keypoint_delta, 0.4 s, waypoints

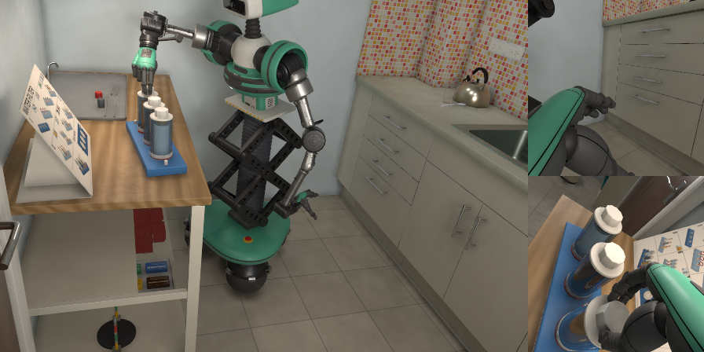R -349 498 1510, -1 100 0, 4 0 -100, 36, tips 15 20 124, 23 69 125, 6 72 125, -10 42 56, -22 41 51. L 358 1023 1698, 79 55 28, -3 48 -88, 96, tips 15 12 123, 21 -106 124, 4 -106 125, -13 -107 122, -28 -104 102. Base. Camera 1532, 6 47 88, 99 -12 0

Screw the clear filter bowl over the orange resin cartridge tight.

R498498495530500474470498526t501520496i499493498m500491498r499501499l500501499 L500500500 B500500500
